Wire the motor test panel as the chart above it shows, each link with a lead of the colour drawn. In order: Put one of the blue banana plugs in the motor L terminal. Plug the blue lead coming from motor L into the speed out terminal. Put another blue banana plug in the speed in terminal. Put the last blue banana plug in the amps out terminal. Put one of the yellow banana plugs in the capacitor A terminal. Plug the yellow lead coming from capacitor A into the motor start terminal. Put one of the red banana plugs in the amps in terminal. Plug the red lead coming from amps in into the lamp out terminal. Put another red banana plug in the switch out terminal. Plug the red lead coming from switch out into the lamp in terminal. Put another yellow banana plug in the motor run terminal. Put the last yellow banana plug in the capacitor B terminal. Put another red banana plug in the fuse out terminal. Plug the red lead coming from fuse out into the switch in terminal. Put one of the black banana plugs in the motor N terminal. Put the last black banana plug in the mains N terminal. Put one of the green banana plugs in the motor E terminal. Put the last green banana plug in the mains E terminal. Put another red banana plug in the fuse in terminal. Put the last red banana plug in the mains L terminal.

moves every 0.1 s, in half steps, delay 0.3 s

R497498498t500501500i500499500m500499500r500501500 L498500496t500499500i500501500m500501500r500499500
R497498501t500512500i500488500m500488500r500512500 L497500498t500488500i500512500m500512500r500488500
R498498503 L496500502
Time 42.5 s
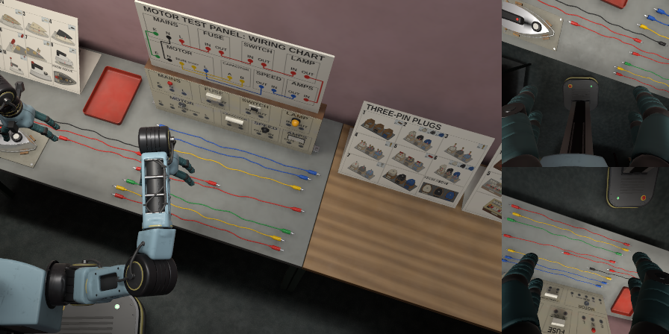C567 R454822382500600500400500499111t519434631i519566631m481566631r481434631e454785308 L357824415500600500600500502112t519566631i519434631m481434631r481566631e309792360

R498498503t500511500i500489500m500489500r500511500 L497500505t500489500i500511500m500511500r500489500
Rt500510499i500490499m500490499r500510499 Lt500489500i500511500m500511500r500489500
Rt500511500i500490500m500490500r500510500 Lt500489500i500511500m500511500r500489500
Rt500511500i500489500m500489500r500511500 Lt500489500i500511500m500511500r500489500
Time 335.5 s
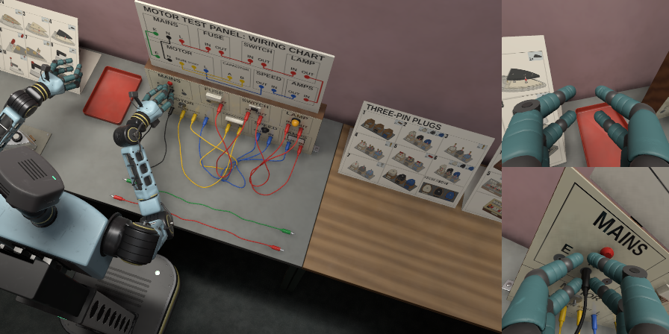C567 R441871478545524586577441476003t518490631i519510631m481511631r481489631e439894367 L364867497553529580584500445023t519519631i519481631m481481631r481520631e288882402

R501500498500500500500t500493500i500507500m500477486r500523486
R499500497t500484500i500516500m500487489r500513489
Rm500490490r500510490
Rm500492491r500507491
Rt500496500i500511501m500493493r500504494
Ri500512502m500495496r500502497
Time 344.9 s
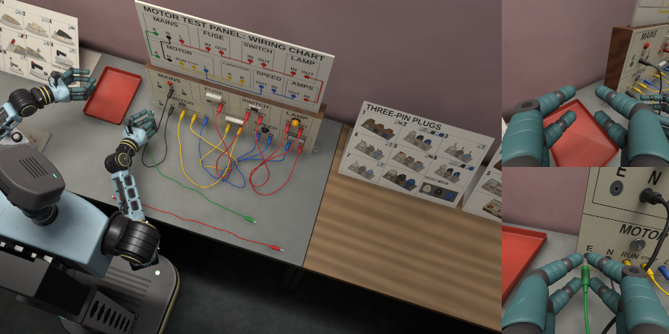C567 R424899469533528590594480472003t518490631i519509631m481512632r481488632e428899347 L377867485577530557560500420023t519519631i519481631m481480631r481520631e280874406

Rm500482492
hold
Rr500518492
Rm500481491
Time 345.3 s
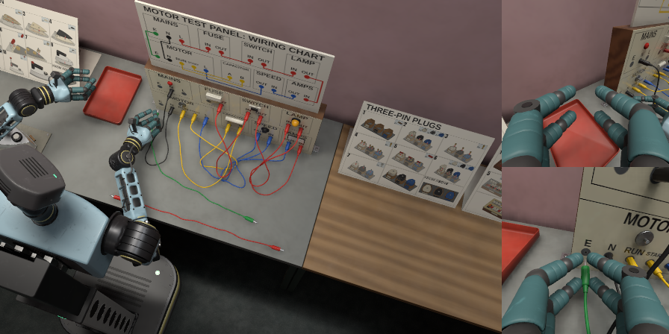C567 R426904472535529589593479470003t518490631i519509631m481512632r481488632e428899350 L377867485577530557560500420023t519519631i519481631m481480631r481520631e280874406

R504500505
R508500513500502500500r500519491
R510500521
R511498524m500480491
R508498520m500480490r500520490e509496523
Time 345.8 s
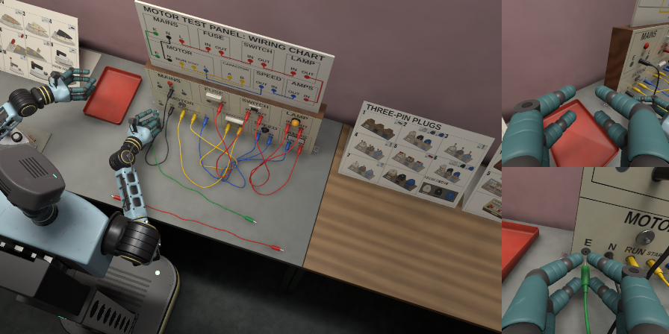C567 R426904472535529589593479470003t518490631i519509631m481512632r481488632e429899350 L377867485577530557560500420023t519519631i519481631m481480631r481520631e280874406

R507498514502500501500e517496521
R505496511m500479490e521496519
R503494509r500521490e520496518
R503492507e513498516
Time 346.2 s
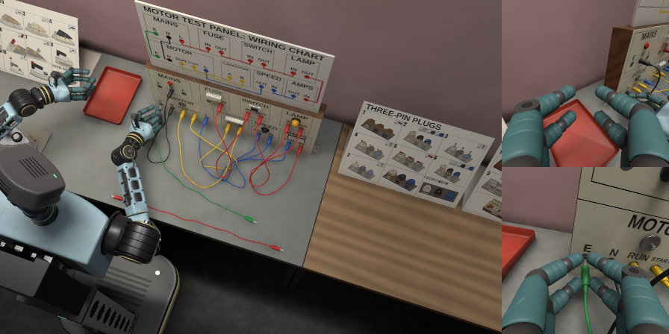C567 R428904476536529589593479469003t518490631i519509631m481511632r481488632e429898354 L377867486577530557560500420023t519519631i519481631m481480631r481520631e280874406

R503492507m500478489
hold
Rr500522489
hold
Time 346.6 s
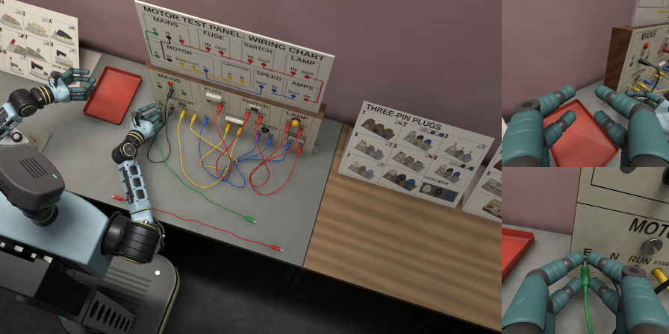C567 R428903478536529589593479469003t518490631i519509631m481511632r481489632e432898356 L377867485577530557560500420023t519519631i519481631m481480631r481520631e280874406

hold
R504498505m500477488r500523489
R504496508
R505496511
R505498511r500524488
R506498509m500476488
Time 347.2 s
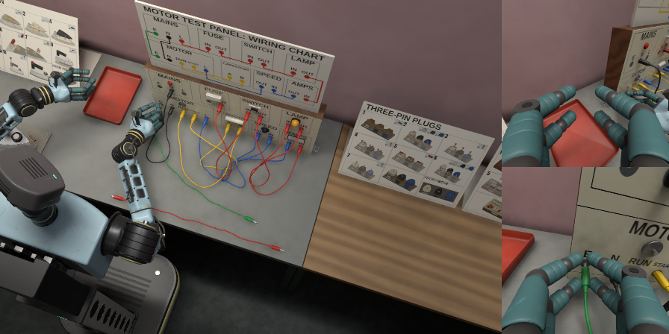C567 R428903478536529589593479469003t518490631i519509631m481511632r481489632e432898357 L377867485577530557560500420023t519519631i519481631m481480631r481520631e281874406

R507500512
R507500514
R507500514m500476487
R511502517m500475487r500525487
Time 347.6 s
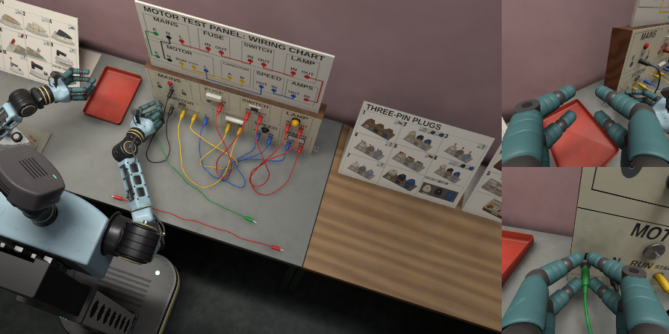C567 R428903479536529589593479469003t518490631i519509631m481511631r481489632e432897358 L377867485577530557560500420023t519519631i519481631m481480631r481520631e281874406

R511502519
hold
Rr500526487
Rm500474487
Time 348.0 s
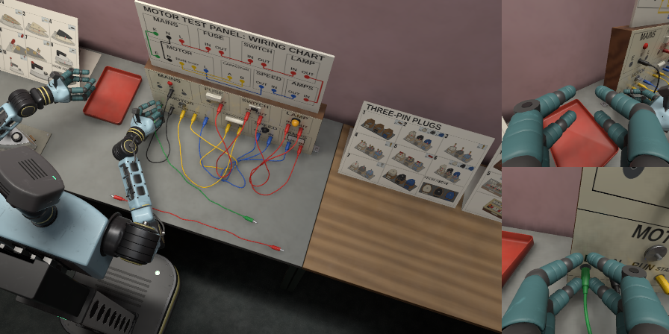C567 R428903480536529589593479469003t518490631i519509631m481511631r481489631e432897360 L377867485577529557560500420023t519519631i519481631m481480631r481520631e281874406

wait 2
R505502503500500500500
R502500497t500494500i500507500m500480488r500520488
Rt500484500i500517500m500491491r500509491
Ri500516500m500494492r500507492
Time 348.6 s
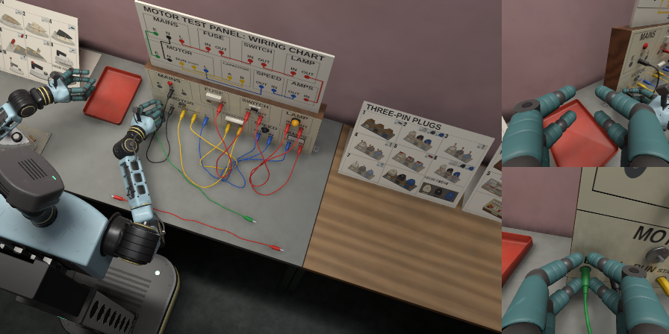C567 R429903481536529589593479469003t518490631i519509631m481511631r481489631e432897360 L377867485577529557560500420023t519519631i519481631m481480631r481520631e281874406

R502500497m500496493r500504493
Rm500498496r500502496
Rm500500498r500500498
Rm500503500r500498500
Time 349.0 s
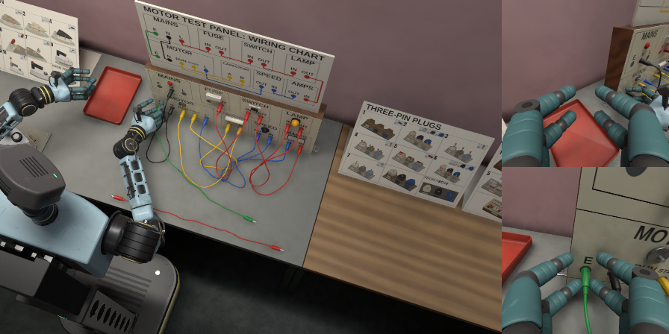C567 R429903482536530589593479469030t518476631i519523631m481512628r481488628e432897360 L377867486577530557560500420023t519519631i519481631m481480631r481520631e281874406

Rm500505501r500496501
Rm500508503r500493502 L501500496
R501500496m500510504r500490504 L490500482
R498498492m500509504r500491504 L477500466500506500500
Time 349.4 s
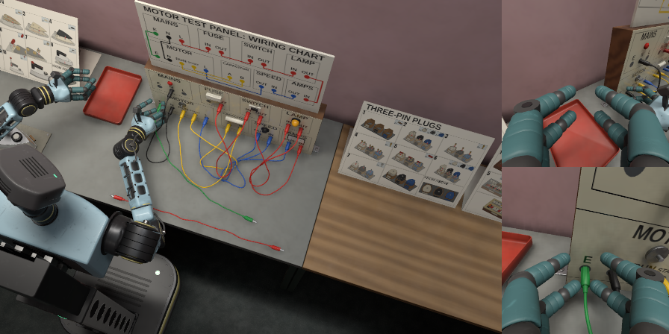C567 R429903481536529589593479469035t519474631i519526631m481514626r481486626e432897360 L377867485577530557560500420023t519519631i519481631m481480631r481520631e280874406

R493492478r500493503 L460500440500524500500
R486482462 L449500425498542499500
R479464438501490503500 L445498420498550499500e440442449
R472448419501478506500m500501500e528516432 L447494424499550497500e477496444
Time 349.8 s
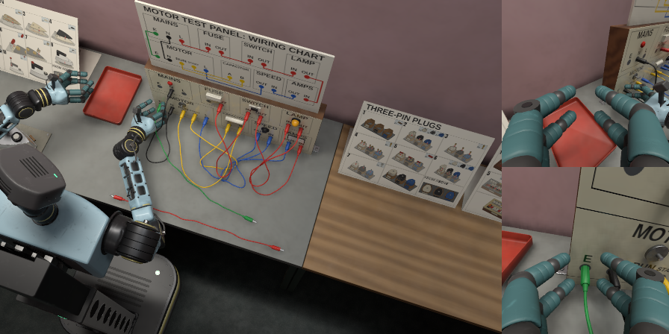C567 R429903480536530589593479469035t519474631i519526631m481523630r481477630e432897359 L375867482578530555558500419023t519519631i519481631m481480631r481520631e278873404

R473440413502464508500e559514424 L458494436502536497500
R478438416503452509500e590506432 L468494450501522498500
R485440425504444512500 L482498469
R491442430501438513500
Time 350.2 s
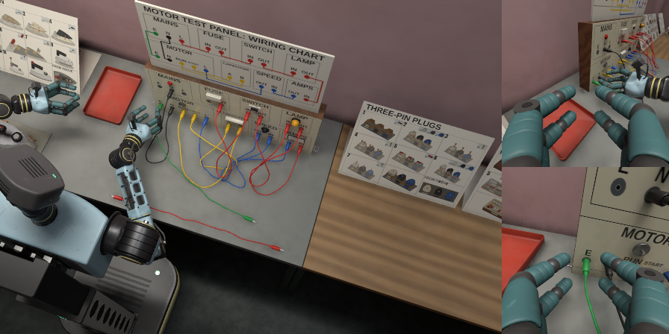C567 R425898472531530590595481474036t519474631i519526631m481525631r481475631e433899351 L366868470589530535537499407023t519519631i519481631m481480631r481520631e267863395

R501444433501438513500
R510444434498438513500 L501500498500500500500
R524446434498438513500e685404471
R541448434497440512500t500505500i500495500m500496500r500505500e691364465
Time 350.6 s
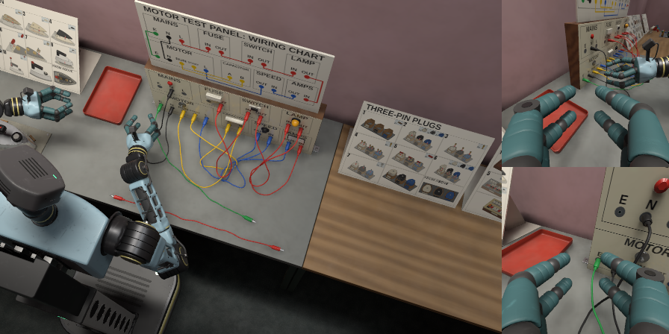C567 R421887457496530595599488508036t519474631i519526631m481526631r481474631e450899341 L362867464592529527528499404023t519519631i519481631m481480631r481520631e267866389

R562450435496448509500e682324457
R575452437496454509500m500496500r500505500e661278455
R579460449497468508500t500501500i500499500m500499500r500501500e618280458
R572468466498484506500t500507498i500488497m500488497r500512497e571318468 L499498497
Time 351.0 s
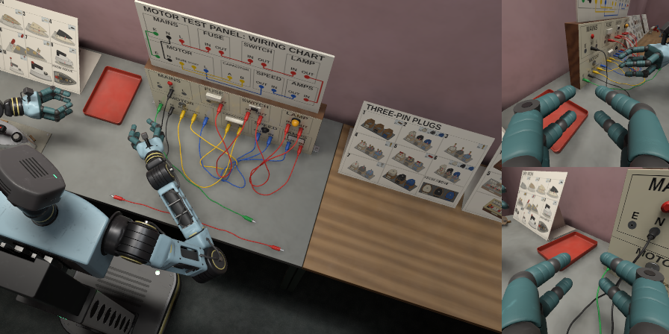C567 R425878446461530587590495543032t519476631i519525631m481525631r481476631e480885335 L362867464592529527529499404023t519519631i519481631m481480631r481520631e267866388

R565476478t500501500i500499500m500499500r500501500
R556482484499498502500t500509497i500486495m500486496r500514495
R551486484t500498501i500503501m500503501r500496501
R548488481
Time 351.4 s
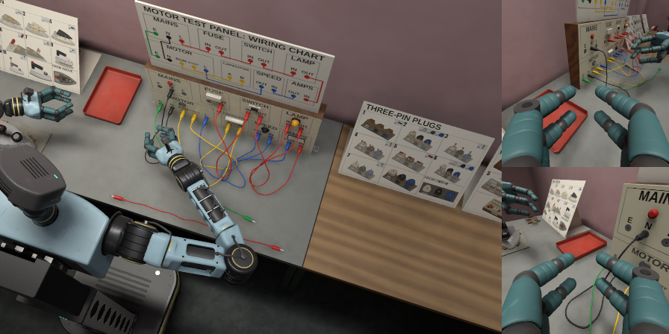C567 R437872437444530578581500558020t519481630i519518630m481518630r481483630e503851328 L362867464592529527529499404023t519519631i519481631m481480631r481520631e267866388

R543488483502496501500m500506502
R542488484e497448486
R541488489e494470480
R542488487502502501500e490488475
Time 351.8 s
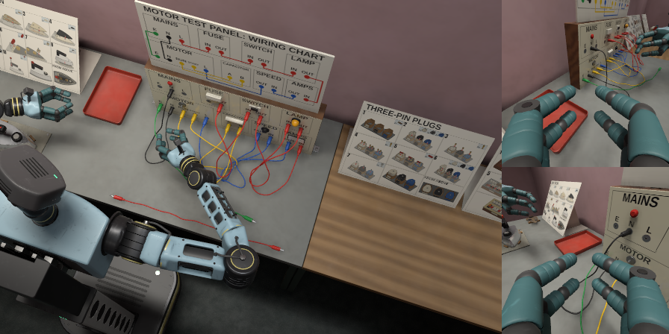C567 R446870434444530577581500559019t519482631i519517630m481517630r481483630e504837323 L362867464592529527528499404023t519519631i519481631m481480631r481520631e267866388

R540490486e490498475
R539492485e493502474
R538492486e495504478
R535494490e495502482
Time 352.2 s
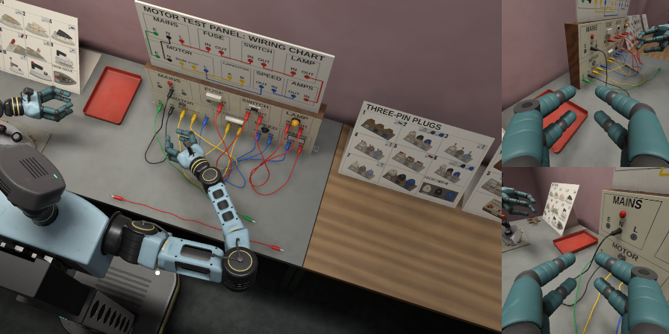C567 R452868433443529577580500560022t518481631i519519631m481519631r481480631e504830320 L362867464592529527528499404023t519519631i519481631m481480631r481520631e267866388

R524496492e496500488
Re499502494
hold
hold
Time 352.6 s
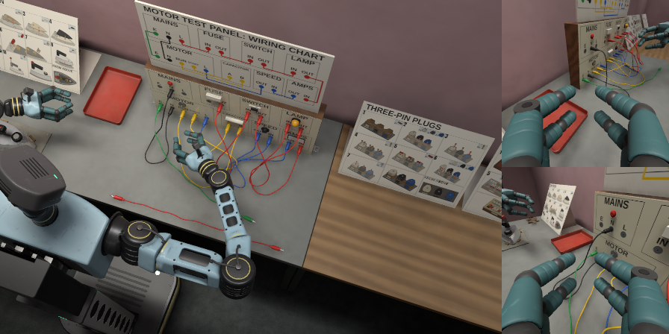C567 R460867431443529577581500559022t519481631i519519631m481519631r481480631e502830316 L362867464592529527529499404023t519519631i519481631m481480631r481520631e267866388

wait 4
R498498499
hold
hold
hold
B500497500
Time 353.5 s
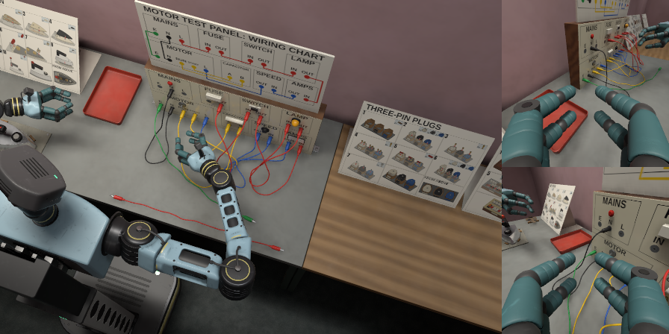C567 R460867430443529577581500559022t519481631i519519631m481519631r481480631e502830315 L362867464592529527529499404023t519519631i519481631m481480631r481520631e267866388

B500488500
B500474500
B501461500
B501450500
B501443500
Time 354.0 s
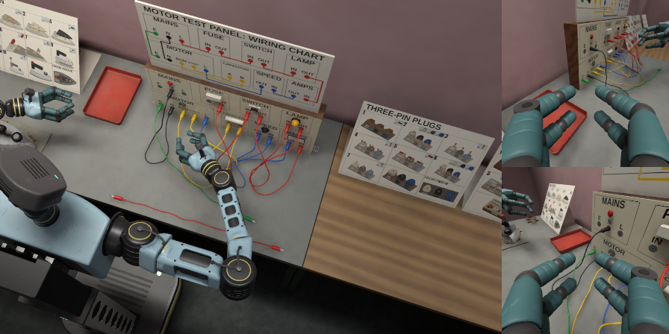C567 R462867430443530577581500559022t518481631i519519631m481519631r481480631e504830314 L364867463592529527529499404023t519519631i519481631m481480631r481520631e269866388

B501440500
B501440500
B501444501
B501451501
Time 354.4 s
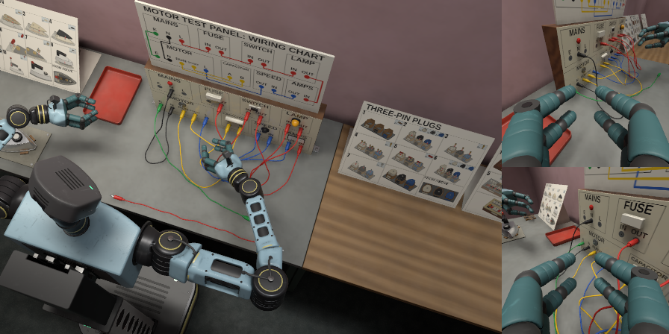C567 R484867423443529577581500559022t519481631i519519631m481519631r481480631e523830308 L386867456592529527528500404023t519519631i519481631m481480631r481520631e288866382

B501460500
B500472500
B500486500
hold
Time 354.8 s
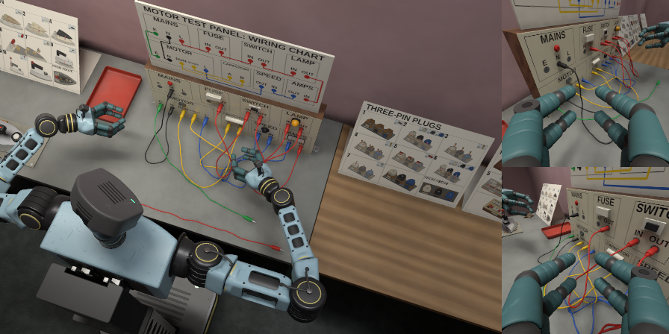C567 R504867417443529577580501559022t519481631i519519631m481519631r481480631e545830302 L406867450592529527529500404023t519519631i519481631m481480631r481520631e310866375

hold
hold
hold
hold
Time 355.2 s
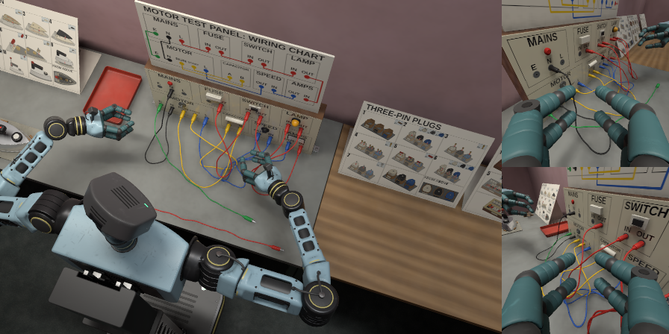C567 R511867414443529577580500559022t519481631i519519631m481519631r481480631e553830299 L413867448592529527529499404023t519519631i519481631m481480631r481520631e318866372

hold
hold
hold
L514508497
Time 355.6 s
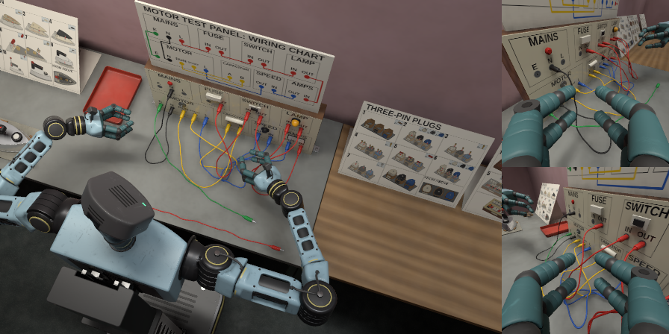C567 R511867414443529577581500559022t518481631i519519631m481519631r481480631e552830299 L413867448592529527529500404023t519519631i519481631m481480631r481520631e317866372

L534518491
L569528476500504500500
L597536458501508503500
L616538440501516503500
